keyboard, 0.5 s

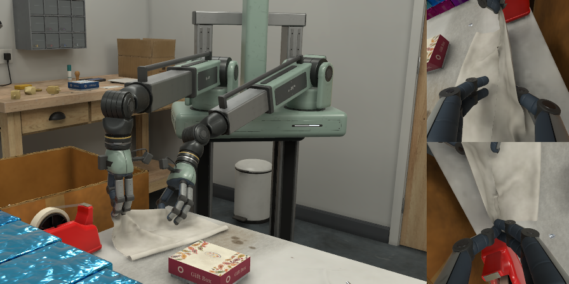R -212 427 1107, -2 100 -2, 56 0 -83, 0, tips 0 -3 144, 12 2 146, -12 4 147. L -105 484 1205, -26 72 -64, -69 33 65, 32, tips 0 25 145, 12 -23 147, -12 -24 147. Camera 1259, 0 23 97, 100 -2 0

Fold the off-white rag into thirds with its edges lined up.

L> d16 w22 q6 x16 thumb 0 -7 0 index 0 6 -1 middle 0 6 -1
